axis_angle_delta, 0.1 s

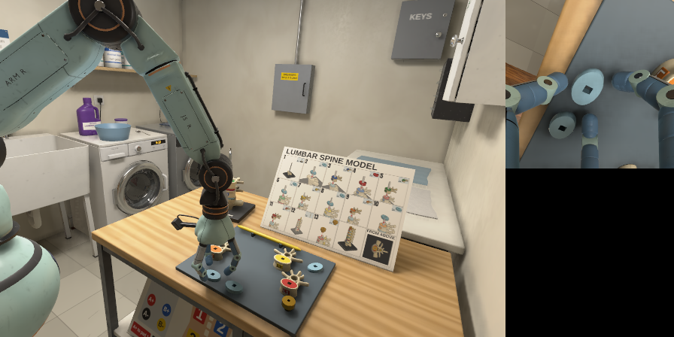R 258 -392 875, 0 1 -100, 98 -19 0, 50, tips 0 -33 147, 29 16 147, -28 17 147. Base. Camera -236 -671 1314, 89 35 -30, 38 -92 6

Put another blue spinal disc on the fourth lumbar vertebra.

position: 0.0 0.0 -1.1; rotation: -0.80 -0.51 0.31 0.2; gripper: 4.9; thumb: 0.0 0.0 0.0; index: 0.0 0.0 0.0; middle: 0.0 0.0 0.0
base: 0.0 0.0 0.0
